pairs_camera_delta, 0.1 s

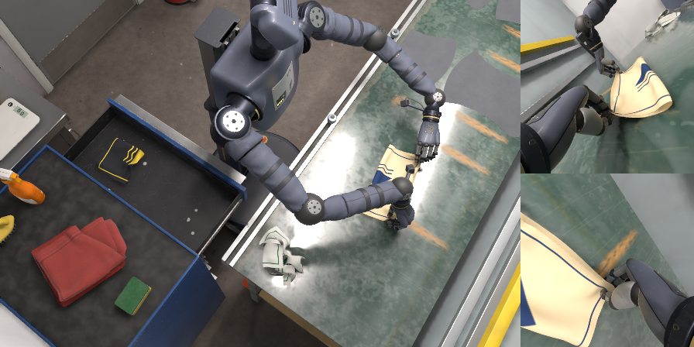R 461 148 1610, -35 29 89, 83 54 15, 0, tips 16 44 122, 22 57 126, 4 55 124, -13 50 122, -28 52 109. L 586 -58 1692, -1 81 59, 28 -57 78, 0, tips 15 -47 121, 21 -58 126, 4 -56 125, -12 -51 122, -27 -53 109. Base. Camera 1581, -2 -38 -92

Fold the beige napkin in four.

R: position x=+2 y=+2 z=+1 rotation rx=-0.1 ry=+0.1 rz=+0.0 thumb thumb_x=+1 thumb_y=+14 thumb_z=-6 index index_x=-2 index_y=-13 index_z=-5 middle middle_x=+0 middle_y=-4 middle_z=-2 ring ring_x=+0 ring_y=+0 ring_z=+0 little little_x=+0 little_y=+0 little_z=+0 | L: position x=+2 y=+2 z=+1 rotation rx=+0.1 ry=+0.3 rz=-0.2 thumb thumb_x=+2 thumb_y=-11 thumb_z=-5 index index_x=+0 index_y=+13 index_z=-5 middle middle_x=+0 middle_y=+4 middle_z=-2 ring ring_x=+0 ring_y=+0 ring_z=+0 little little_x=+0 little_y=+0 little_z=+0 | base forward=+0 left=+0 turn_left=+0.0
